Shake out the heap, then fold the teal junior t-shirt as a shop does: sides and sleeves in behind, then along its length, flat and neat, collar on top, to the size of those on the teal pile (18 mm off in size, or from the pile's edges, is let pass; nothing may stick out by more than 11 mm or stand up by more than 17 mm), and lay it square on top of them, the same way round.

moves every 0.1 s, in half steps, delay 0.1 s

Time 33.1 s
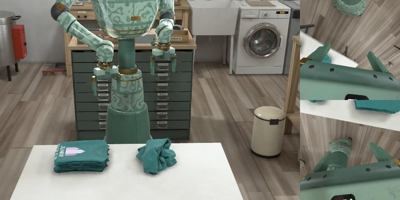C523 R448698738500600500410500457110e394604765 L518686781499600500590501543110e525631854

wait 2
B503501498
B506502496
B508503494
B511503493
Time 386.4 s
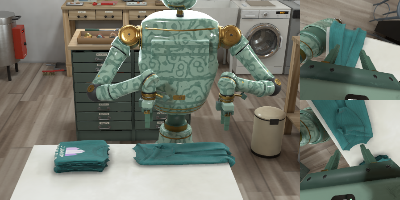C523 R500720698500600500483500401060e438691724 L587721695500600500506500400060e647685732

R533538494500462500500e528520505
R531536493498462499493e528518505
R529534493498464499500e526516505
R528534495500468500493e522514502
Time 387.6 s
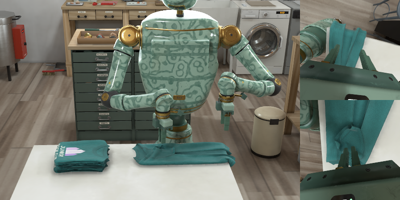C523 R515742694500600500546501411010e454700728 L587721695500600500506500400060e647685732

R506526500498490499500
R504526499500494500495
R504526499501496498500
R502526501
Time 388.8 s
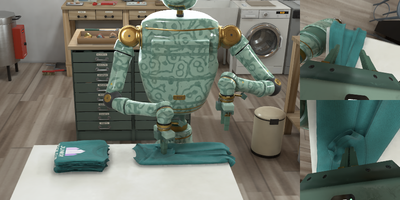C523 R517756694500600500553500415002e456703732 L587721695500600500506500400060e647685732

R496500507503500503500
R496498509503500503507
R496498509
R494500509502500501508
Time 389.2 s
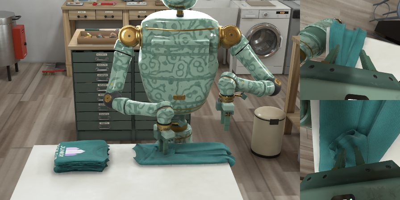C523 R516756696498600503553504415024e456703731 L587721695500600500506500400060e647685732

R494500507
R494498507502500501508
R496498509
R496500509502500501507e499504510
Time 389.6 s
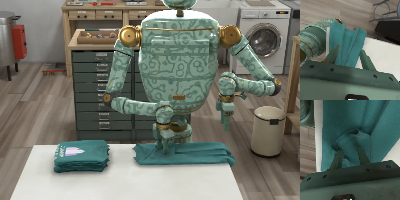C523 R515756697498600504553505415040e455703732 L587721695500600500506500400060e647685732

R496500509
R494498509501500502508
R494498509503500503500
R496498509505500503507
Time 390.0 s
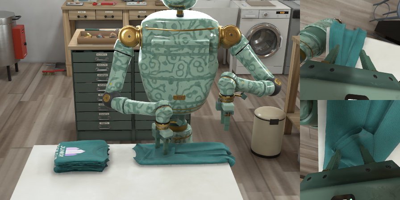C523 R514756700497600506553507415055e455703734 L587721695500600500506500400060e647685732

R496498507505500503500
R497496505503502503500
R497494505500504500500
R497488503498506499500
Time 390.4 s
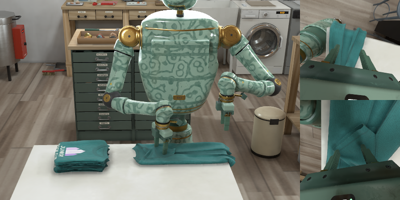C523 R513755701495600508552510415062e455703733 L587721695500600500506500400060e647685732

R497482503496510499500
R499474502495512497500
R500468500495514497500
R500462500495514497500
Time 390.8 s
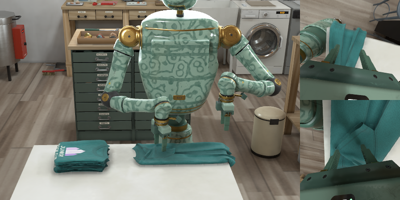C523 R513751701497600505546506411062e453703734 L587721695500600500506500400060e647685732

R500458500493516496500
R500458500492516498500
R500470500496512499500
R500486500498506499500
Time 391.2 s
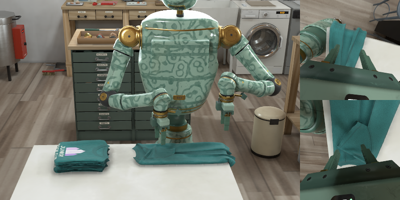C523 R513742701500600500535500406062e451702734 L587721695500600500506500400060e647685732

hold
R500498500
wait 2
B500500499
B499501493
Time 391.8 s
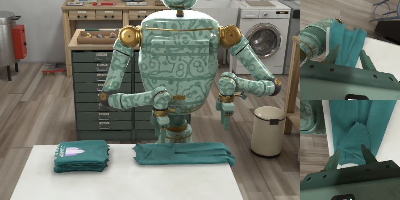C523 R513741701500600500534500406062e451702733 L587721695500600500506500400060e647685732

B497502481
B496503467
B494504455
B493506444
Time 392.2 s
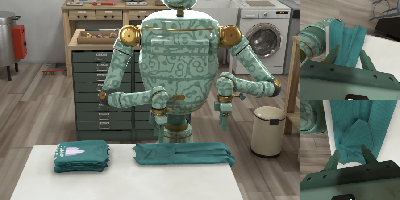C523 R510741703500600500529500404062e450702739 L584721694500600500501500400060e645685728

B491507435
B490507428
B490507424
B490508423
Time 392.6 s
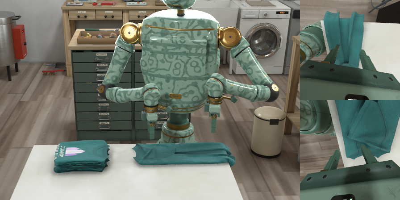C523 R500741713500600500511500401062e448702759 L571721690500600500482500402060e638685712

B491508425
B491507430
B492506436
B492506445
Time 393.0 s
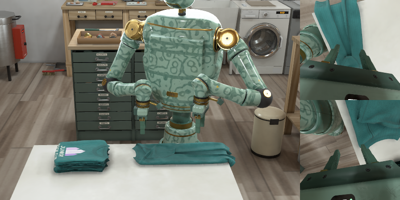C523 R492741726500600500489500401062e450702783 L556721688500600500461500408060e626685695

B494505456
B496503468
B498501482
hold
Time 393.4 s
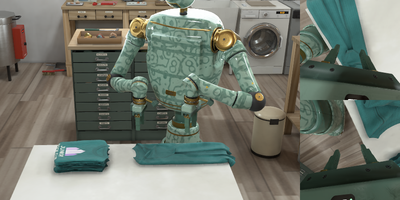C523 R488741736500600500474500403062e455702798 L546721689500600500448500414060e616685685

hold
hold
hold
hold
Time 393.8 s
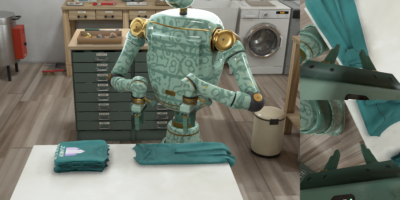C523 R488741736500600500474500403062e455702798 L545721689500600500448500415060e616685685

R499498496500506500500 L490502499500504500500
R500498492500512500500 L480506497500510500500
R501498490501516498500 L475508493501514498500
R499498489501518498500 L471508492501514498500e471504492
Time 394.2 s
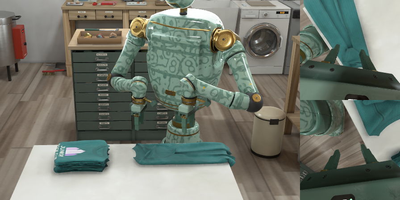C523 R487741735500600500470500405062e455702797 L543722689500600500445500416060e614686685

R499498487501522498500 L467508493500516500500e468498488
R500498485502524501500 L465510493500518500500
R500498484502524501500 L463512492500518500500
R498496483501524498500 L461512492501520498500
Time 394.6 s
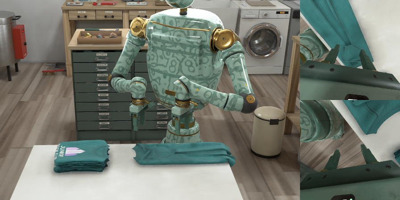C523 R487741733501600501456501410062e456702795 L537724687501600500435501424060e607687684

R498496483501526498500 L459512491501520498500
R498498483501528498500 L457512491502522501500
R499498481500530500500e512504487 L455512490502522501500
R501498482502530501500e514504485 L455512490500522500500
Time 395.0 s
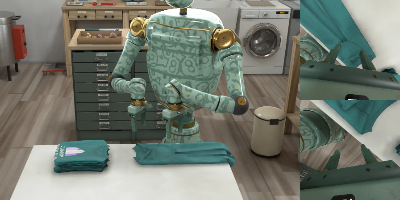C523 R487740729502600501439502421062e457702792 L528727685502600501425502434060e597689684

R501496482502530499500 L453514490501524498500
R499496479501530498500 L453514490501524498500e453498498
R499496479501530498500 L453514490500524500500e455496499
R499498481501530498500 L453514490500522500500
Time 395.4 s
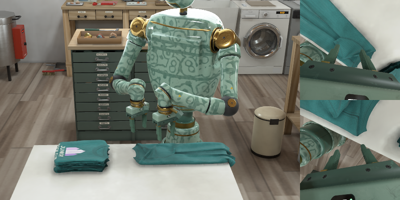C523 R487740724503600501423503436062e459702788 L518730683504600501414504448060e587690685

R499496481501530498500 L453514490500522500500
R499498481502530499500 L453512490500524500500
R499498481502528499500 L453512490500524500500
R499496481500528500500 L455512490500522500500
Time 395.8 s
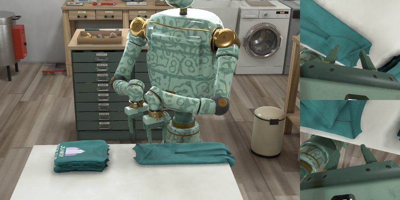C523 R486740720505600502411505455062e460702785 L508733681505600501407505464060e577690687

R501496482500528500500e513502489 L459512491500520500500
R500498484501526498500 L459510491500520500500
R500498484501524498500 L461510492500518500500
R498496485500522500500 L463510490500518500500
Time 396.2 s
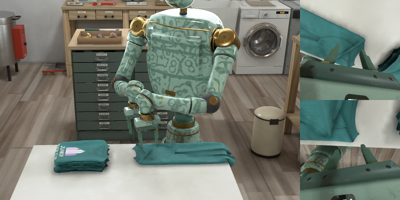C523 R486739716506600501404506474062e462702782 L498736679506600501402506479060e567689689

R500498485500522500500 L467510491500516500500
R499498487500520500500 L471508492500514500500
R501498488501518498500 L474506495500514500500
R501498490501514498500 L478506496500512500500
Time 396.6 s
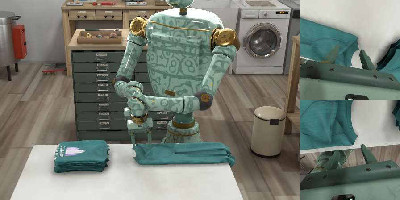C523 R486739713507600500401507492062e464701779 L490738677507600501401507492060e557685691

R499498496500508500500 L486504496
R500498500
hold
L502498501
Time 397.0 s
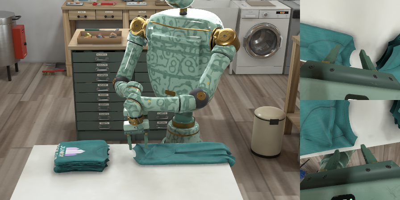C523 R486739712507600500400507497062e464701779 L488739677508600500400508497060e555684691

R500502500500500500503 L502502501
R500520500 L502518501
R500540500 L502536501
R500546500 L501542502
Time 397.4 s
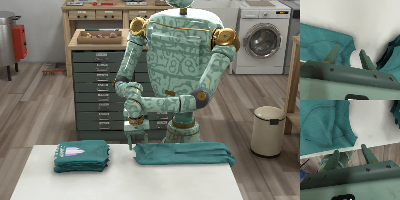C523 R486742712507600500400507497065e465702779 L488741677507600500400507496060e555685692

R501544498 L500540500
R501540498 L500536500
R500534500 L500532500499502502503
R500530500 L502528501
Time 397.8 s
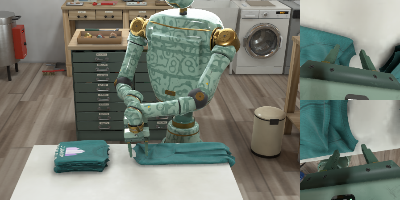C523 R486750711507600500400507497065e466702780 L488749677507600501400508496060e554686694

R500526500 L502526501
R500524500 L502524501
R500520500 L500520500
R501516502 L500516500
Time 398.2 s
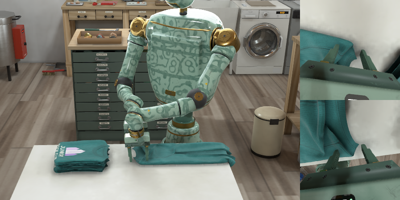C523 R485756711507600500400507497065e467703781 L488755677507600501400507497063e554686695

R502510501 L499512502
R500506500
R502506501501500498493 L501506502501500498493
R504506501501500498500 L503504503501500498500
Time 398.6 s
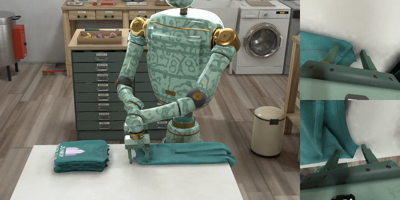C523 R485758711506600500400506497065e467703781 L488757676506600500400506497062e553686696

R510504503501500498490 L508504502501500498492
R512504501501500498490 L510504503
R512504501501500498493 L512504501501500498490
R512504501 L512504501
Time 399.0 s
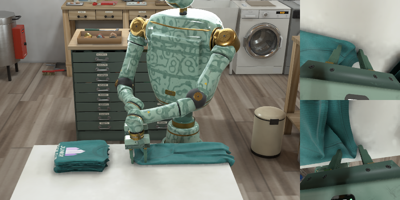C523 R486758711506600500400506497049e467703781 L488757677507600500400507497048e554687695

R508504502501500498492 L510504501500500500495
R510504503 L510504501
R508504502500500500494 L510504501500500500492
R508504502 L510504501
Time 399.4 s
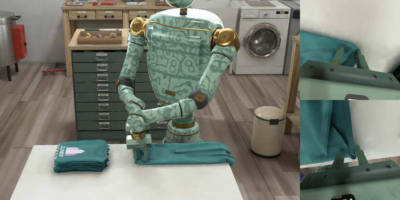C523 R488758711507600500400507497034e468703781 L490757677507600500400507497033e556688695

R508504502502500501492 L508504500500500500493
R508504502 L510504501
R506504502501500502493 L510506501500500500492
R508504502 L510506501
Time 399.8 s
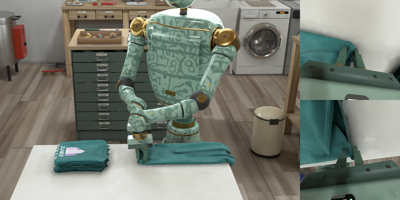C523 R490758711508600500400508497015e469703780 L492757677507600500400507497014e558689695

R508506502500500500493 L508506500500500500495
R508506502 L510506501
R506506502 L510506501
R508506502
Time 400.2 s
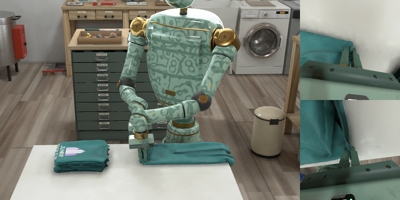C523 R491758711507600500400507497008e470704780 L493757677507600500400507497009e559689694

L508506500
L506506500
hold
hold
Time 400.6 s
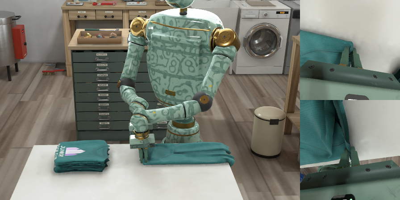C523 R492758711507600500400507497008e470704780 L494757677506600500400506497009e560690694

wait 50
R499500502 L502500499
R499494502 L501494498
R496492501 L496492499
R494490500 L492492500
R490494499 L487494501
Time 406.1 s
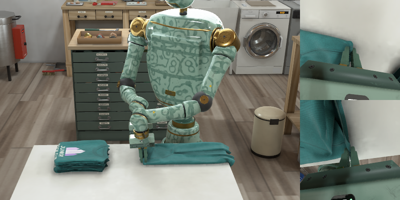C523 R491757711507600500400507497006e470704781 L493756677507600500400507497007e560689694

R488496499499500502500 L485496500
R484498500 L482498499501500502500
R478498498501500504500 L478500498501500504500
R473500499501500504500 L476498498499500504500
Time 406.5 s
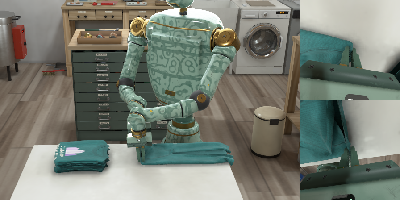C523 R489756711506600500400506497006e469703781 L490755677506600500400506497007e556688695

R473500499499500504500 L473498499499500504500
R473500499499500504500 L473500499498500506500
R473500499501500504500 L473500499498500506500
R475500500501500504500 L478500498
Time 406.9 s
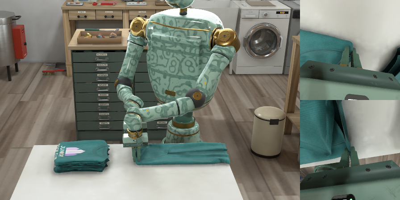C523 R482756711503600500400503497006e466702781 L484755677503600500400503497007e551685696

R480498499499500504500 L480498499501500504500
R485498500499500504500 L485498500
R492498500 L492498500
R496496501 L496496501
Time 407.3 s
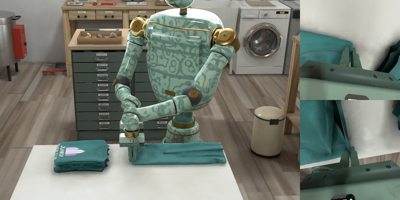C523 R479756711501600500400501497006e464702781 L481755676501600500400501497007e548683696

R498492501 L498492501
R502488501 L502486501
R504484501 L506484500499500502495
R508480500 L506480502
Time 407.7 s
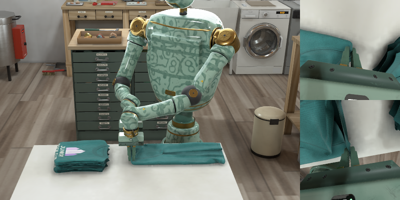C523 R478754711500600500400500497006e464702781 L480753676500600500400500497007e549684696

R510478501 L510478501
R512476501 L512476501
R514474502 L516476502501500498500
R516472502e514504495 L516474502
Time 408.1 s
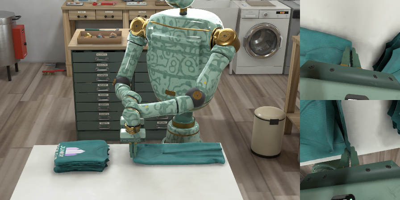C523 R480750711500600500400500497006e464702780 L482749676499600500400499497004e552685694

R518472503 L516472502
R518474503 L518472501
R518474501 L518474503
R518476501 L518478503
